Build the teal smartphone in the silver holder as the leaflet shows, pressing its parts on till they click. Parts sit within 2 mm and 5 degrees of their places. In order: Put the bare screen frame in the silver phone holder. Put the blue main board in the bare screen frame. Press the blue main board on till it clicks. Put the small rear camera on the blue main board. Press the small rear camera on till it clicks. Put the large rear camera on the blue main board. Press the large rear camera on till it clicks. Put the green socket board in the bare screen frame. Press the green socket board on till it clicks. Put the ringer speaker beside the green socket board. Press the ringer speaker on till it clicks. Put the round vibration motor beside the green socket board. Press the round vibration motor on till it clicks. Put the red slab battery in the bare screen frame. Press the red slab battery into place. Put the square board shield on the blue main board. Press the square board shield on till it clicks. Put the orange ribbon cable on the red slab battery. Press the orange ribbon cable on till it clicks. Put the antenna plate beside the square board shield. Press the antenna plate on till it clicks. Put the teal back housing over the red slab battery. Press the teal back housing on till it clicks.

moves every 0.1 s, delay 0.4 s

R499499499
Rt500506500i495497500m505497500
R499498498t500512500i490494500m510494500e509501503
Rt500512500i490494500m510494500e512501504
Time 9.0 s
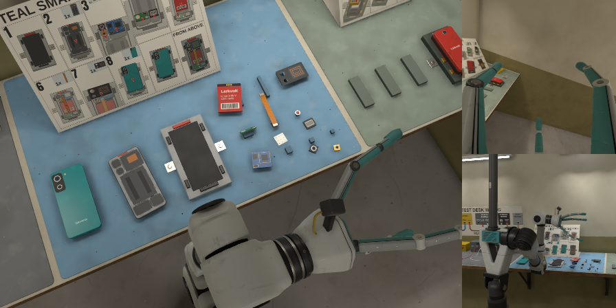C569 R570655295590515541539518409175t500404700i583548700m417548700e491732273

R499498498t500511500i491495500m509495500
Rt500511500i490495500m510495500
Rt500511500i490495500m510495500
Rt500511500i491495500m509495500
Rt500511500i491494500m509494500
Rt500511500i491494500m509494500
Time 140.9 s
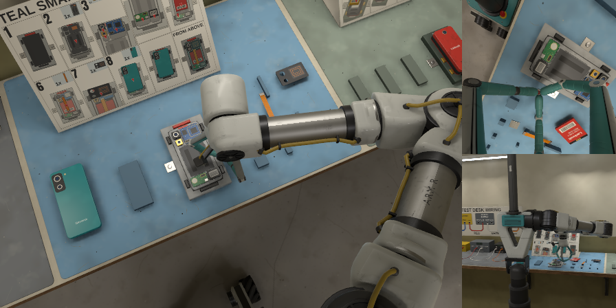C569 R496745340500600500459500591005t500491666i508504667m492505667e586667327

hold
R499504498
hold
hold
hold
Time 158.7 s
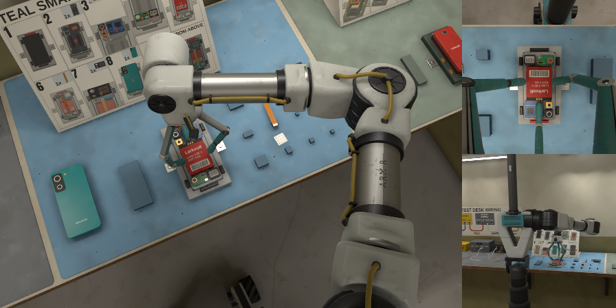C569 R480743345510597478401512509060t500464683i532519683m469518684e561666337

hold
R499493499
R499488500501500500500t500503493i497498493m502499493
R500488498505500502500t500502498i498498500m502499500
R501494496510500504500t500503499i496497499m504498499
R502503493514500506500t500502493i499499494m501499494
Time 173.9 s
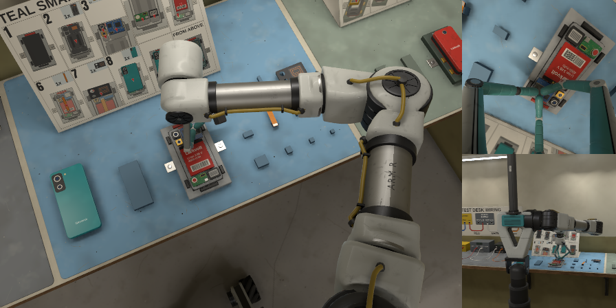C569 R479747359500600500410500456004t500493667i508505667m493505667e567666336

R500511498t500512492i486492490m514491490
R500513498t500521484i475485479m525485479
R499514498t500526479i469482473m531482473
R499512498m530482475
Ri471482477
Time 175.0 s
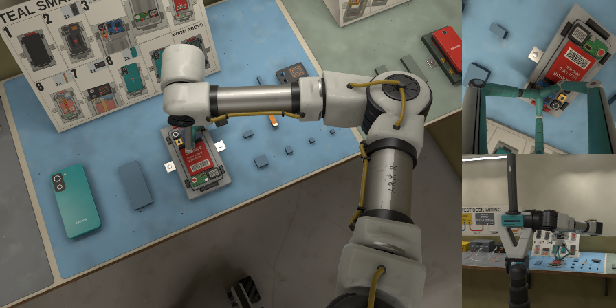C569 R479750360499600501410499456000t500498663i505503664m496503664e567667335

R514475502499501499500t500499498i496497497m504497497
R530472507498502499500t500486503i509504502m491505502
R546480510497503499500t500486504i511506503m489506503
R557489513496503498500t500489504i509506503e539485486
R562494515496503498500e541486483
R563495516496503498500t500499500e539487482
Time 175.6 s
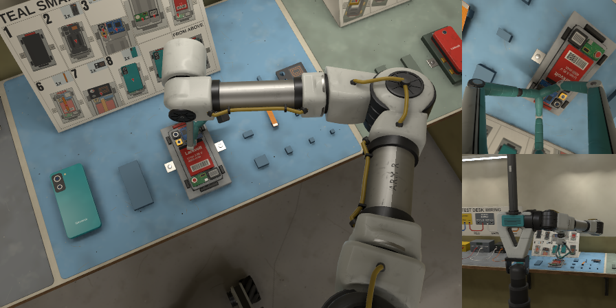C569 R482745360500600500410500457000t500495664i505503665m495503664e569666335

R562496515496504498500e537489481
R558496514496504498500
R552496513497503498500
R539499509
R525502505498501499500
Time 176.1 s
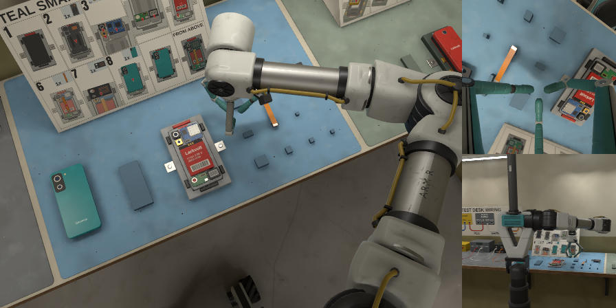C569 R505742367502600494408499461022t500483668i515509668m485509667e584660330

R512503502
hold
hold
hold
hold
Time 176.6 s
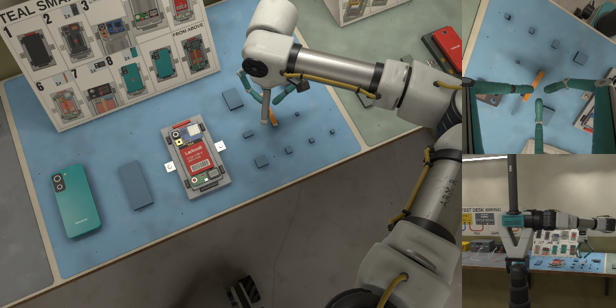C569 R523742371503599490407499464022t500483668i515509668m485509667e594657325

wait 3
R499503498501501499500
R499508497
R499517496501502498500
R500522495
R500521496500502499500
R500515496
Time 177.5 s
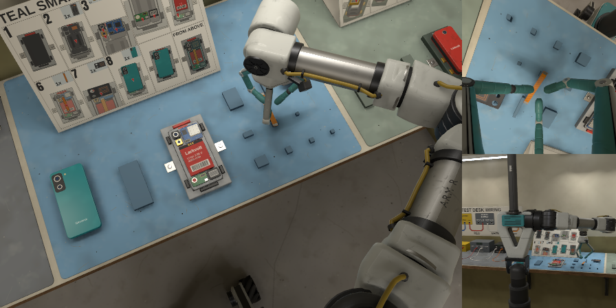C569 R523742371504599490407500464022t500483668i515509668m485509667e594657324

R500508498
hold
hold
hold
hold
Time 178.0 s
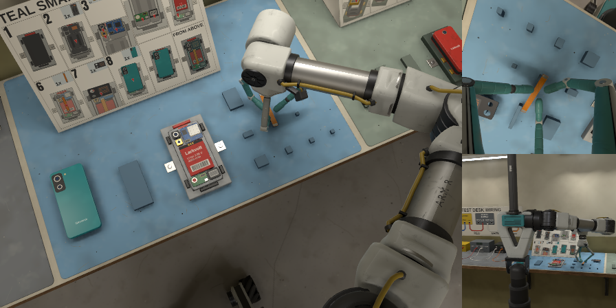C569 R523750370505599490406501467022t500483668i515509668m485509667e593660325

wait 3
R499500498500500499500
R499501498t500503500i498498500m502499500
Rt500505500i496497500m504498500
Rt500505500i496497500
Rt500501500i499500500m501500500
Rt500502499i498499499m502499499
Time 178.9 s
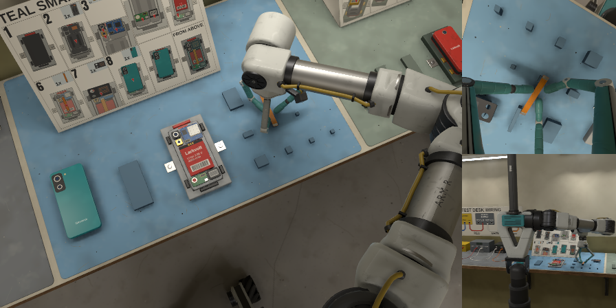C569 R524751370505599490406501467022t500483668i515509668m485509667e593661324

R500499499
Ri498498499m502498499
Rt500502499
Ri498499499m502499499
Ri498499499
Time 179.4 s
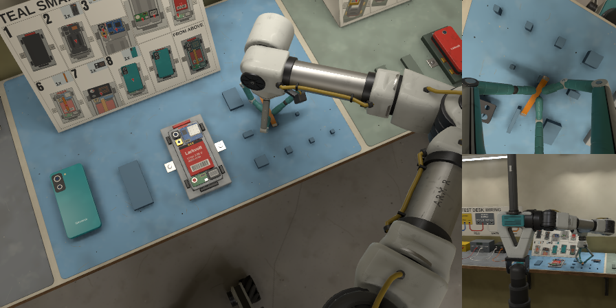C569 R523752370506599490406502467013t500487667i511506667m488507667e593661325

hold
hold
R500495499
R499491498
R499486498
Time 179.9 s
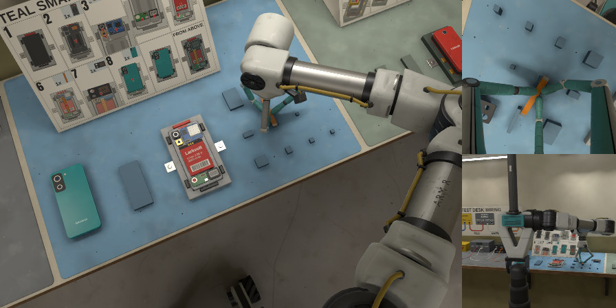C569 R524752370506599490406502467010t500489666i510506667m490506667e593661325

R497484497
R487483490501499500500
R475483481502499501500
R460487470503498501500e490499507
R450492463504497501500e486503509
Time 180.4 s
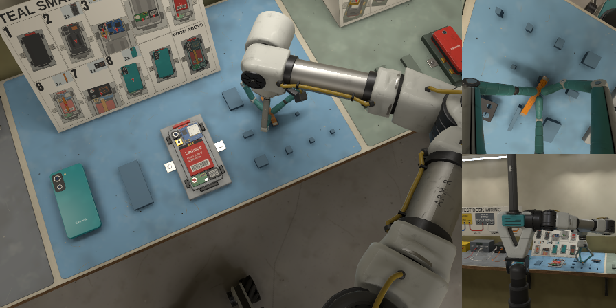C569 R524750370506599490406502467009t500489666i509506667m490506667e593660325

R444497458504497501500e479507512
R442499456504497502500e475510513
R441499455504497502500e471511514
R441499455504497502500
R445499458504497502500
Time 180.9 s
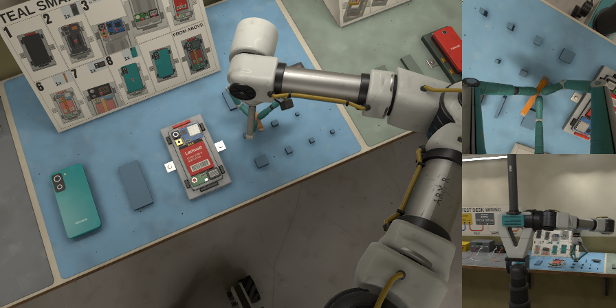C569 R513744362505600493406502465009t500489666i509506667m490506667e591660326

R451501462503498502500
R467504474
R482508485501499501500
R493508494
hold
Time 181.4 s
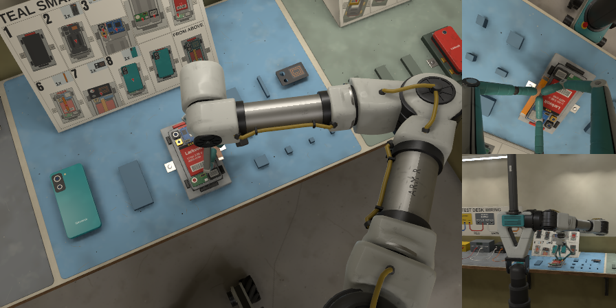C569 R490745345503600499408503461009t500489666i509506667m490506667e577664332

hold
R500499499501500500500
hold
hold
hold
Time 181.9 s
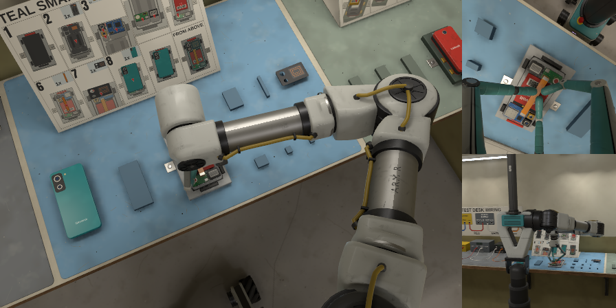C569 R481747339502600501409502460009t500489666i509506667m490506667e571668334

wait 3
R499499498500502500500
R499500498500503500500
R499502498
R499504498
R499504498500501500500
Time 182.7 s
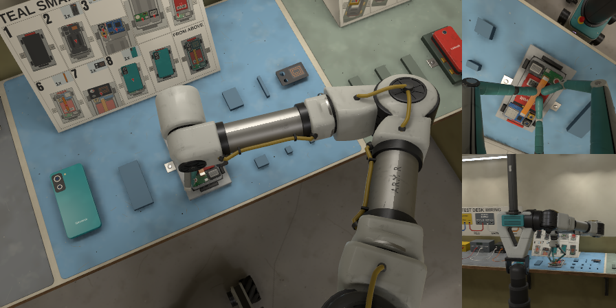C569 R481747339502600502409502460009t500489666i509506667m490506667e571668334

hold
Ri499499500
Rt500498501i501500501m499500501
Rt500497501i503501501m498501501
Rt500496501i504502501m497502501
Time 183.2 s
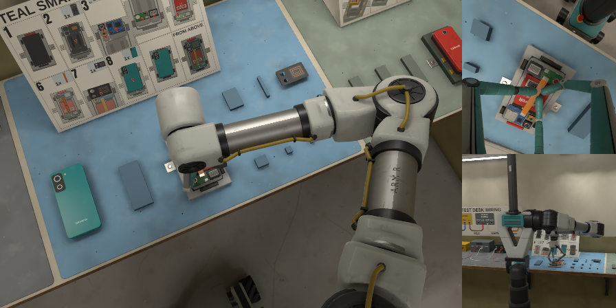C569 R481748338502600502407502462009t500489666i509506667m490506667e571669334

Rt500493501i506503500m495503500
Rt500493501m496502500
Rt500494501i504502500
Ri501500500
R500498499
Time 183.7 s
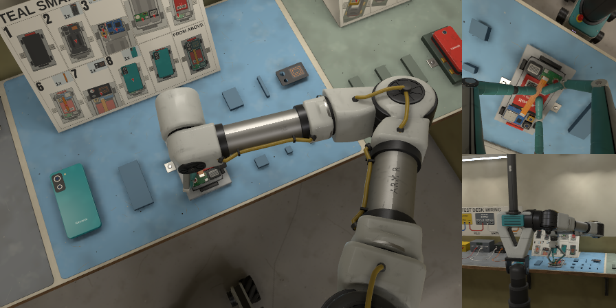C569 R481749338502600501407502463013t500487667i511507667m489507667e571669334

R500496499t500501500i498499499m502499499
R500493499t500502499
R499492499i498499499
R499493499t500501501i500500501m499501501
Rt500500501
Rt500500501
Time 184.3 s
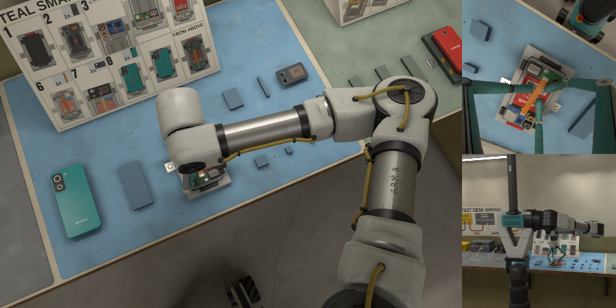C569 R481749338502600501407502463023t500480667i516509667m485509667e571669334

Rm499500500
hold
hold
hold
hold
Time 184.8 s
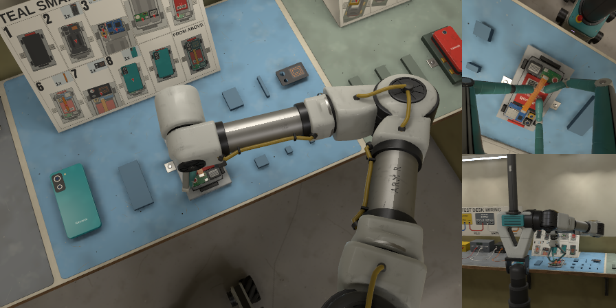C569 R481747338502600501407502463022t500482668i515508667m485509667e571668334

hold
R502498503t500495500i505503500m495503500
R505498507500501500500t500489500i510506500m490506500
R508500513499502501500t500489500i510506500
R509502515
R507505511499501501500m498501500
R504505505
R501504501
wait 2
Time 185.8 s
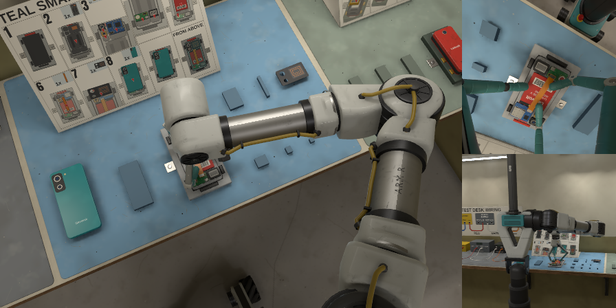C569 R483747342501600501407501464045t500471668i525514668m475514667e573668333

hold
R500500499500499500500
hold
Rm499501501
R500500499500499500500
hold
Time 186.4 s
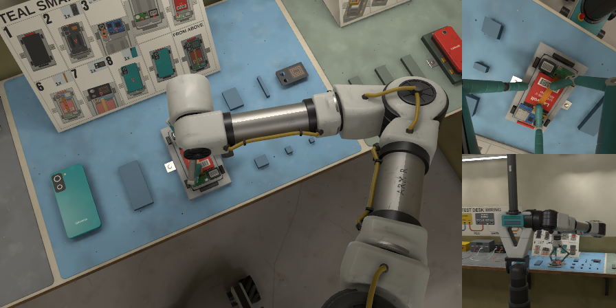C569 R484748344500600500407500464046t500470668i526515667m475514667e574668333

R500500499500498500500
Ri500500501
hold
R499500499500499499500m499500501
hold
